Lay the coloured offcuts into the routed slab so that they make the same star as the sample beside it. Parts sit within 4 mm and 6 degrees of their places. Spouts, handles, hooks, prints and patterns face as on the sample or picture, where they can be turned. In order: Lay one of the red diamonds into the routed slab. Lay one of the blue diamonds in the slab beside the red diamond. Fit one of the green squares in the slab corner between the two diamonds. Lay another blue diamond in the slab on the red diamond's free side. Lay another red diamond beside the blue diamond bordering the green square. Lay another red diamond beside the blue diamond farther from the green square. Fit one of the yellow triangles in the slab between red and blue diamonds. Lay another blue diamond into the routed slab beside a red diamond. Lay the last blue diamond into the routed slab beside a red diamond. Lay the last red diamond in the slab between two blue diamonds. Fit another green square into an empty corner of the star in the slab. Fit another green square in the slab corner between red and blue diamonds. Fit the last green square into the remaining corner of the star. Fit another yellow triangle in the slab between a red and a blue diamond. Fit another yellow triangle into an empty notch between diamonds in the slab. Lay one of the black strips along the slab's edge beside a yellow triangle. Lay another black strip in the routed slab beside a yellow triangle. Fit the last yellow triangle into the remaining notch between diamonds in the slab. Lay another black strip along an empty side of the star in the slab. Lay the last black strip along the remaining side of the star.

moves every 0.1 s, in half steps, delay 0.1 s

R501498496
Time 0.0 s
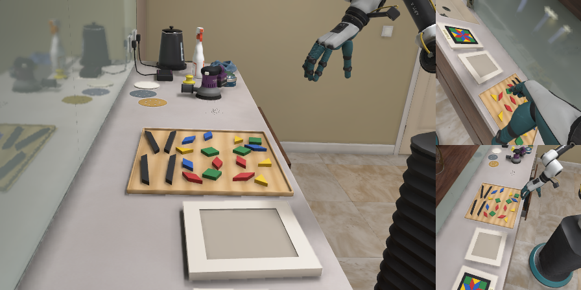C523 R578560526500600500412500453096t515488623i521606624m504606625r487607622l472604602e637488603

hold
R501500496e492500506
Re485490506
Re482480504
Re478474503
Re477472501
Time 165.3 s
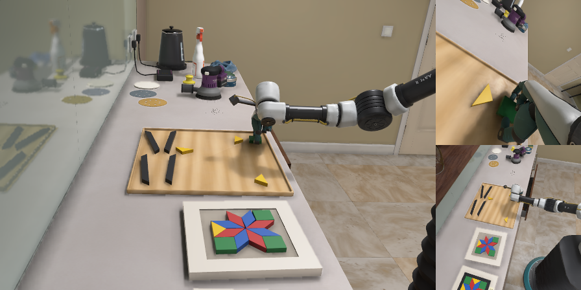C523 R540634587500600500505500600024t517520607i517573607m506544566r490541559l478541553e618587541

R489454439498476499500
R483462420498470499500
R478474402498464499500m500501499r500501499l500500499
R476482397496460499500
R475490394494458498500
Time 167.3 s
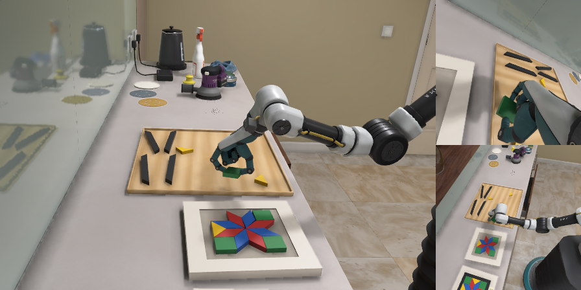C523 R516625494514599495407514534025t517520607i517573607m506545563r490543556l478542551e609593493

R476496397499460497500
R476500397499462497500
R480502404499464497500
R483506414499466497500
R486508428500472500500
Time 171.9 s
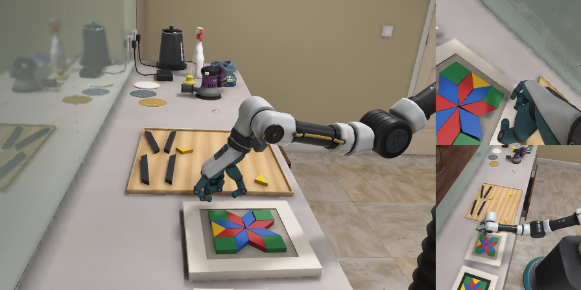C523 R510626472518598502402518490027t516518607i516576607m506544574r490540566l478539559e604585485

R517494611501504504500t500504499i500496500m500500498r500500498l501500499
R519494612501504504500t500501499i500499500m500500499r501500500l501499500
R519494612500504506500t500503499i500497499m500500499r500500499l500500499
R519496612500506506500t500499500i500499500m500500502r500500501l500500501
R517496611500506506500t500502500i500497500m500500499r500500499l500500499
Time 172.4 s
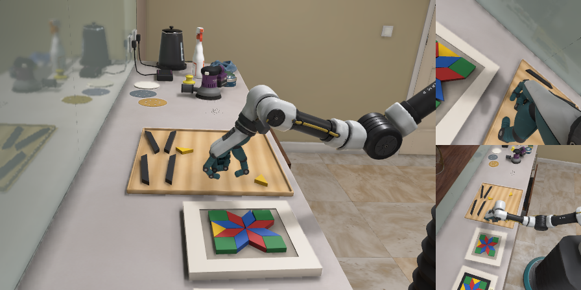C523 R514626500513599501401513494022t516521606i517572607m506543573r490540565l479539558e609593505

R517496613500506506500t501500500i500501501m500500501r500500501l500500501
R519496614498504506500
R519496612498504506500
R519496612500504506500t500499500
R519496612500506506500
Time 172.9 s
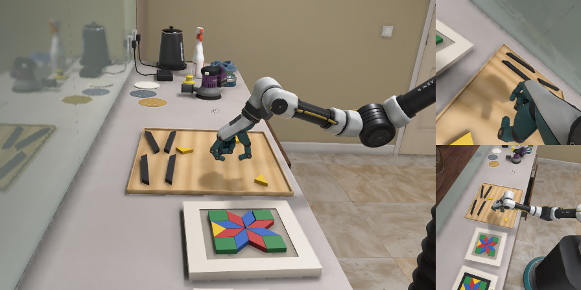C523 R517626528509600500400508497023t517521606i517573608m506543574r490540566l478539559e616593530

R519496612500506506500
R517496613500506506500
R517496611500504506500
R519496612502504507500
R519498612502506507500
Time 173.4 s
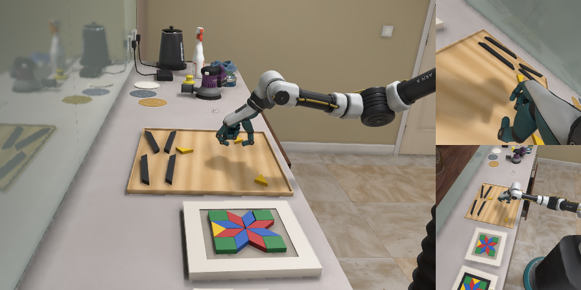C523 R521626555503600500400503502023t517520606i517573608m506543574r490540566l478539559e624584551

R517500611500506506500
R517504605501506504500
R515512594
R514518577
R511520561500502500500
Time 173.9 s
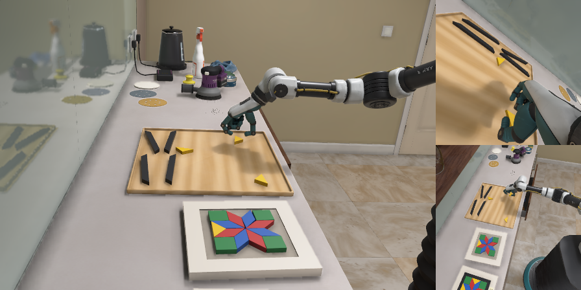C523 R524629580500600500400500505023t517520606i517573608m506543574r490540566l478539559e627576560

R509516543
R506514527502502501500
R504510514502502501500
hold
hold
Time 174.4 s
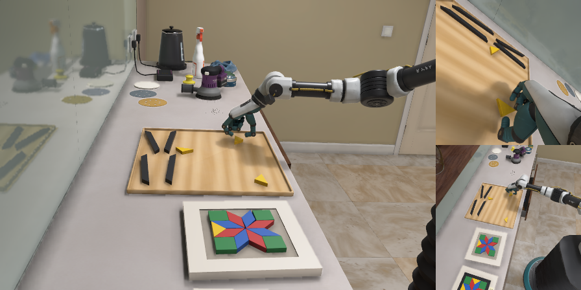C523 R525633587500600500400500507023t517520606i517573608m506543574r490540566l478539559e624576559

hold
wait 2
R506504496
R506512496
R506516496
R503512497
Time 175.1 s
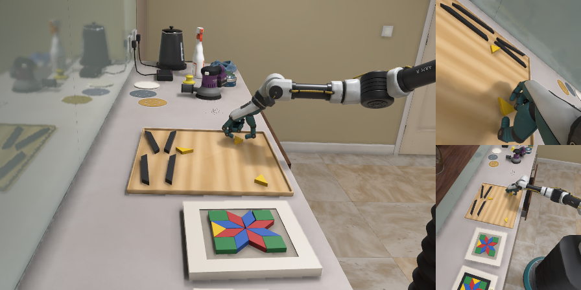C523 R525635587500600500400500507023t517520606i517573608m506543574r490540566l478539559e625577558

R503506497
R503502497
hold
hold
R503496499
hold
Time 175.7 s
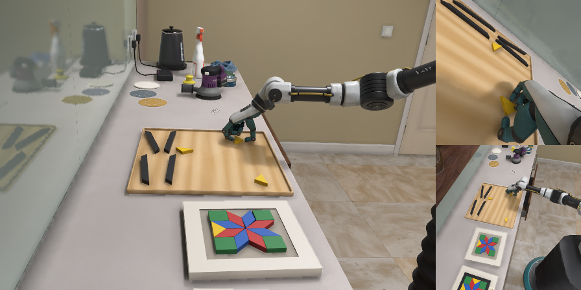C523 R525637587500600500400500507023t517520606i517573608m506543574r490540566l478539559e624577557

hold
hold
Rt500505500i500495500
hold
Ri500495500
Ri501495500
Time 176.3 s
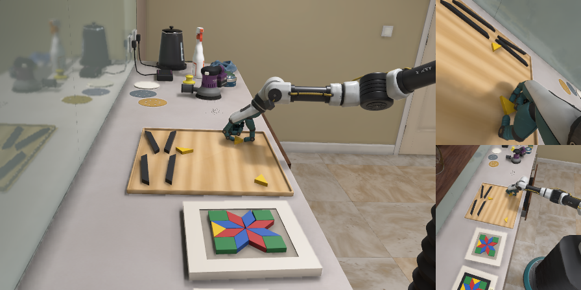C523 R525637587500600500400500507017t517525606i517569608m506543574r490540566l478539559e624577557

Rt501502500i501495500
Rt500498500i500499499
Rt500500499i500499499m500500498r500500498l501500498
Rt500502499i500497499m500500497r500500497
Rt500504499m500500497l501500497
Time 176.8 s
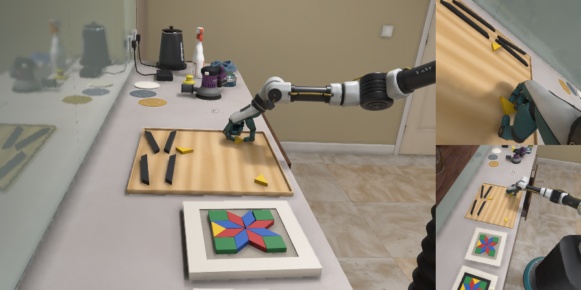C523 R525637587500600500400500507017t517524606i517567607m506544573r490540565l479539558e624577557

Rt500503500m500500497r500500497
Rt500501500m500500497r500501498l500501498
Rr500501498
hold
R503494499
R503482497
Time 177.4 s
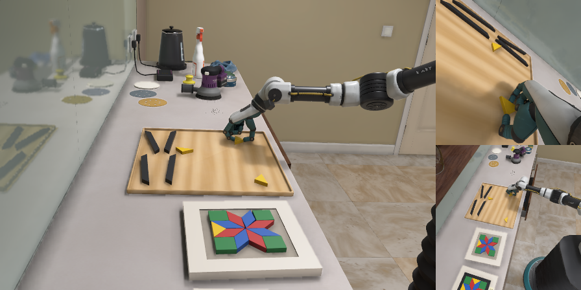C523 R525637587500600500400500507015t517525606i517566608m506544568r490541561l479540555e624577557

R504468495
R505452485500496500500
R506444468500492500500
R506444439499486502500
R508450414500480500500
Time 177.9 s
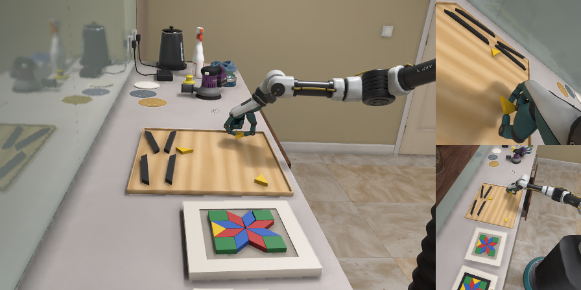C523 R525628583500600500400500503015t517525606i517566608m506544568r490541561l479540555e629573563

R508464395499474497500
R508476382499472497500
R506490375499470496500
R506496375499470496500
R504496375499470496500
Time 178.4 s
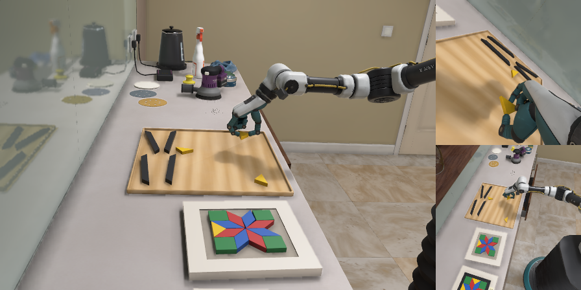C523 R527622557502600501402502482015t517525606i517566608m506544568r490541561l479540555e630577561

R506496375501470496500
R506496375502470494500
R507496378502470494500
R506496377502470494500
R507496378502470494500
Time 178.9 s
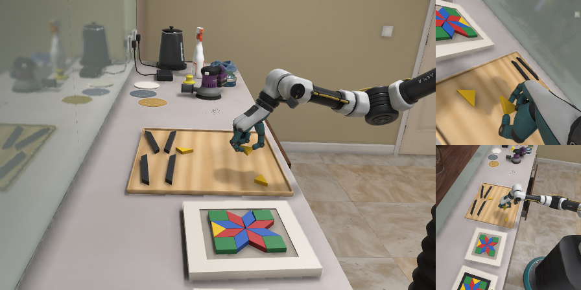C523 R528622528505600503410506458015t517525606i517566608m506544568r490541561l479540555e624590544

R506496375501470496500
R506496375501470496500
R506498375503470497500
R507496378504470495500
R509496379504470495500
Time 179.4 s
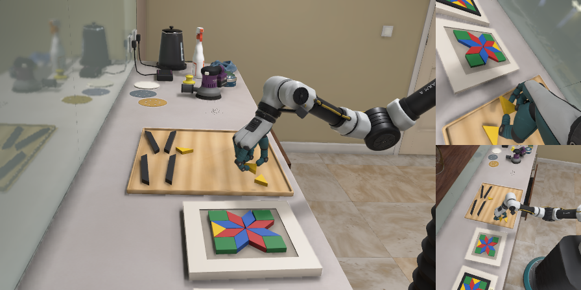C523 R530622498508599507423510436015t517525606i517566608m506544568r490541561l479540555e617598518

R507496378503472497500
R508496376503472497500
R508496376503470497500
R510496377505470497500
R509496379504470499500
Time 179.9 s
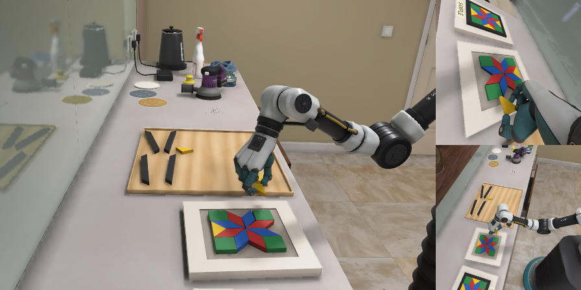C523 R531622468509599512442515420015t517525606i517566608m506544568r490541561l479540555e612596491

R509496379504470499500
R509496381504470499500
R509496387503472499500
R507494399500476500500
R507494418500480500500
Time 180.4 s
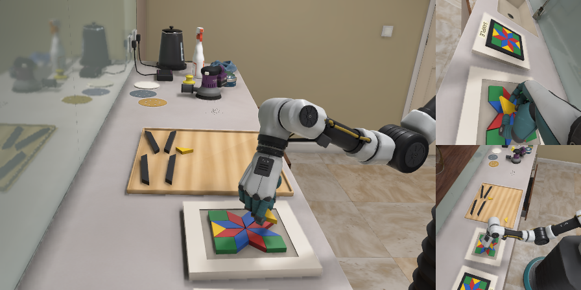C523 R532622442507598517461518410015t517525606i517566608m506544568r490541561l479540555e611588473

R506496432500484500500
R505496453500490500500
R505496468499492502500
R503496484
hold
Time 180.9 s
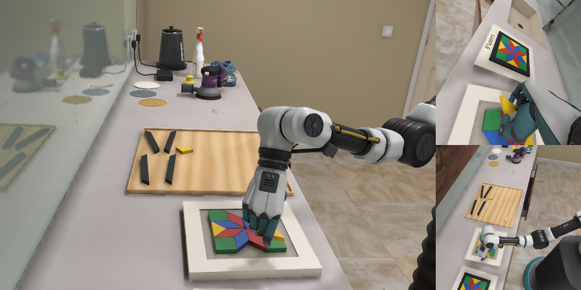C523 R533622427505598518474518405015t517525606i517566608m506544568r490541561l479540555e609581464

hold
hold
B500497502
B500491507
B500483514
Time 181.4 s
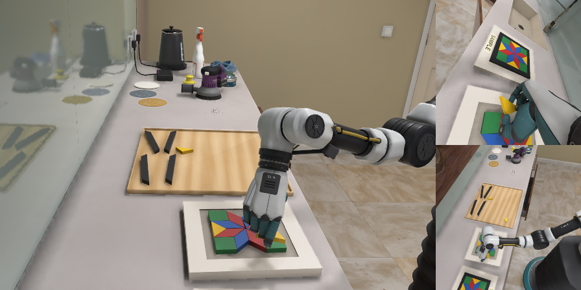C523 R533622426504598518474518405015t517525606i517566608m506544568r490541561l479540555e609581465

B499474522
B499466529
B500459535
B501453540
R500498500 B501449543
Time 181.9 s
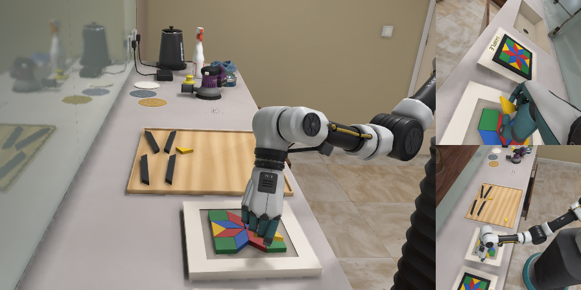C523 R531622428502598518485518403015t517525606i517566608m506544568r490541561l479540555e602581474

B501447545
B501446546
B500446546
B500448544
B500452541
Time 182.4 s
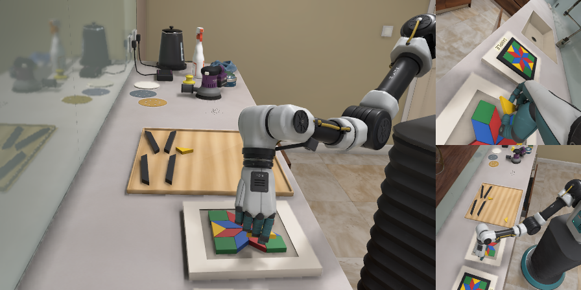C523 R527622429499598518502518402015t517525606i517566608m506544568r490541561l479540555e590581486

B501457537
B500464531
B500472524
B500480517
B500488510
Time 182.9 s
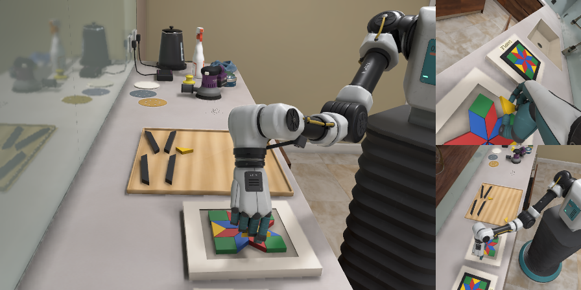C523 R525622429497598518512518402015t517525606i517566608m506544568r490541561l479540555e581581492

hold
hold
hold
hold
hold
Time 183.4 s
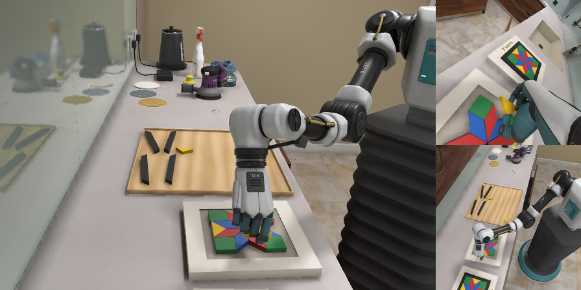C523 R525622429497598518513518402015t517525606i517566608m506544568r490541561l479540555e581581493

R497504508
R497512508
R497520508500502500500
R499524504
R501522503
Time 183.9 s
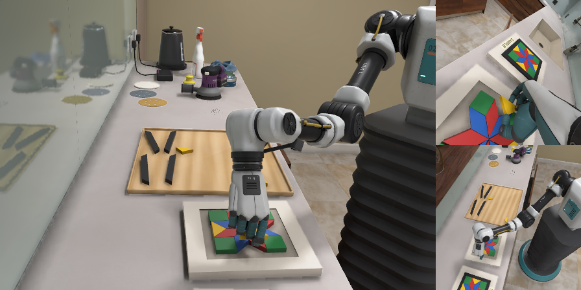C523 R524626431498598518512518402015t517525606i517566608m506544568r490541561l479540555e580582494

R501516503
R501508503
hold
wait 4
R505496497
hold
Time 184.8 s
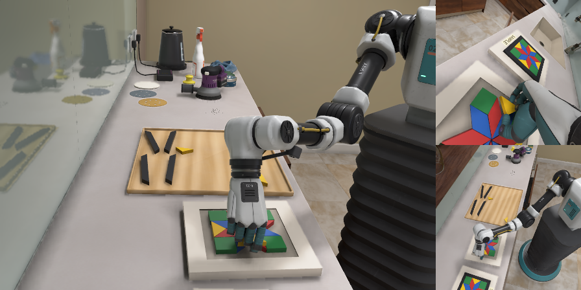C523 R524629431498598518512518402015t517525606i517566608m506544568r490541561l479540555e580583495

hold
hold
R503502499503498497500
R503510499504498495500
R503512499
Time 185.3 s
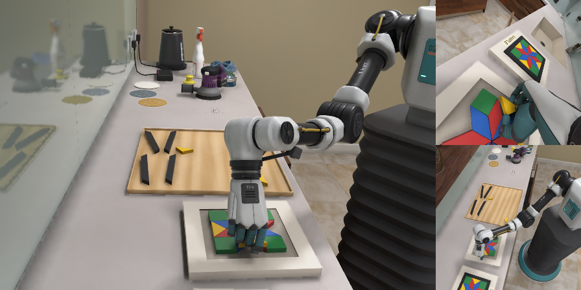C523 R524630430499598519513519403015t517525606i517566608m506544568r490541561l479540555e579581494

R504512501
R504506501
R503502503
hold
hold
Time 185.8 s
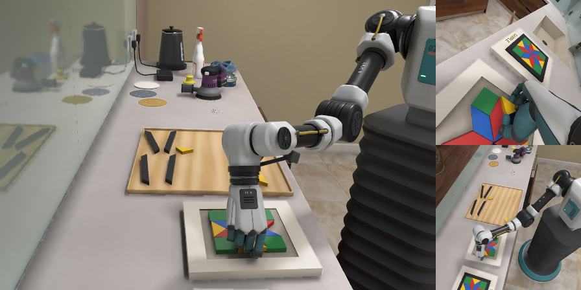C523 R524632431500598519513519403015t517525606i517566608m506544568r490541561l479540555e579581494

hold
R502498501t499501499
Rt499500500i500499500
Rt500499500i500501500
Rt500496500i500503500
Rt500496500i500504500
hold
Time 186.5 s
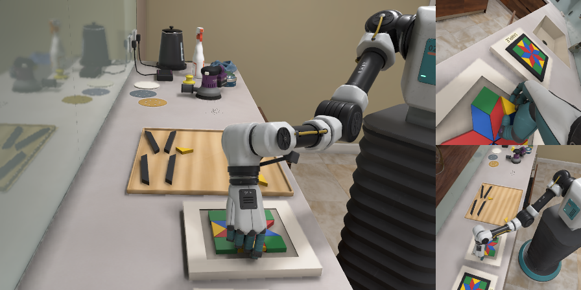C523 R524632431500598519513519403020t517522606i517569608m506544568r490541561l479540555e579581494

Rt500499500i499503499m500500503r500500502l500500502
Rt500501500m500500504
R504496501m500500504
R503496503m500500503r500500502l500500502
R502496507r500500502
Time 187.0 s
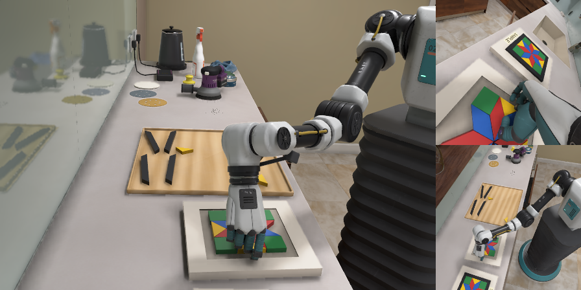C523 R524632431500598519513519403021t517522607i517572607m506543573r490541563l478540557e579582495

hold
Rm500500501r500500502l500499501
Rr500499501
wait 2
R504484499l501500500
R503472503
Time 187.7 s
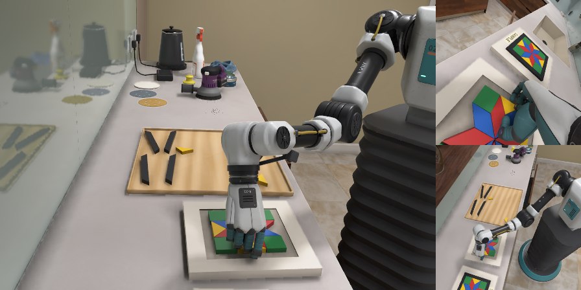C523 R524632432500598519513519403021t517522607i517572607m506543574r490540566l478539559e579582495

R495468521
R487474546500502500500t500498500i500501500
R476482570500506500500
R471486585500506500500i500501500
R467490599498506499500
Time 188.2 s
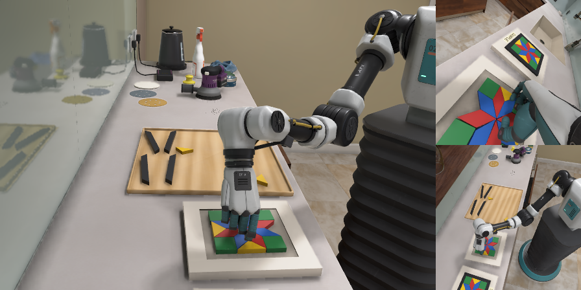C523 R520627441500598519511519402023t517520607i517573607m506543574r490540566l479539559e578586499

R466494607496506501500
R465498611494508500500
R465498611494508500500
R464496608494508500500
R463496610494508500500
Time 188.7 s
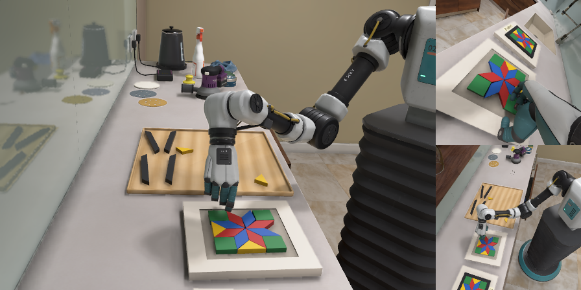C523 R510626470501599514504514401023t517520607i517573607m506543574r490540566l479539559e571597525

R463496610494508500500
R463498610494506500500
R465498611494506500500
R465496609494508500500
R465496611496508501500
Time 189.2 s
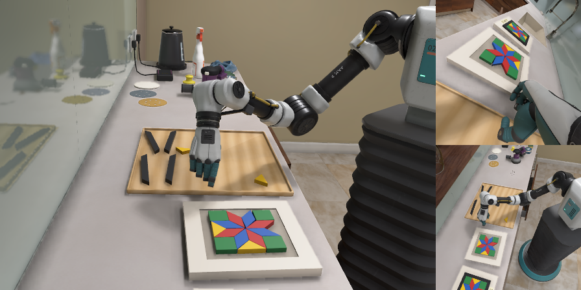C523 R501626496501600509498509400023t517520607i517573607m506543574r490540566l479539559e564596554

R463496610496508501500
R463498610494508500500
R463498610493508502500
R463498610493508502500
R465498611493506502500
